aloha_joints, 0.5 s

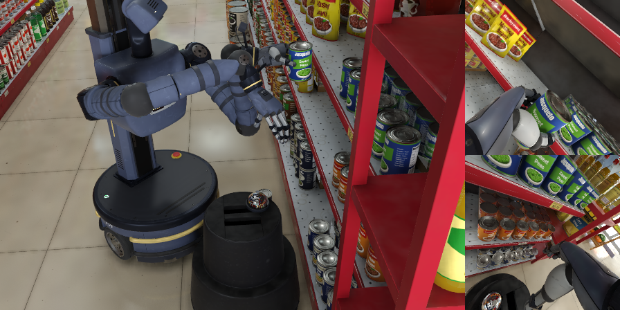R joints 112 11 -91 79 -103 84 -111, 604 28 735, 0 0 -100, 100 0 0, 96, tips 15 -12 123, 21 106 124, 4 106 125, -13 107 122, -28 104 102. L joints 53 0 -19 128 130 105 -86, 541 249 872, 99 5 -11, 4 -100 -4, 68, tips 14 -9 124, 21 -92 126, 4 -92 125, -13 -92 121, -27 -89 109. Torso joints 261. Camera 1346 -924 1466, -57 60 -56, 74 67 -4
[0.918, -0.007, -0.325, 2.241, 2.271, 1.829, -1.502, 0.71, 0.014, -0.009, 0.124, 0.021, -0.092, 0.126, 0.004, -0.092, 0.125, -0.013, -0.092, 0.121, -0.027, -0.089, 0.109, 1.962, 0.190, -1.592, 1.382, -1.805, 1.458, -1.933, 1.00, 0.015, -0.012, 0.123, 0.021, 0.106, 0.124, 0.004, 0.106, 0.125, -0.013, 0.107, 0.122, -0.028, 0.104, 0.102, 0.261]

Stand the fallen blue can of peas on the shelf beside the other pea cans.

[0.979, -0.021, -0.314, 2.210, 2.276, 1.841, -1.479, 0.55, 0.017, -0.044, 0.117, 0.021, -0.074, 0.126, 0.004, -0.083, 0.125, -0.012, -0.086, 0.121, -0.027, -0.089, 0.109, 1.962, 0.191, -1.592, 1.384, -1.805, 1.458, -1.932, 1.00, 0.015, -0.012, 0.123, 0.021, 0.106, 0.124, 0.004, 0.106, 0.125, -0.013, 0.107, 0.122, -0.028, 0.104, 0.102, 0.261]
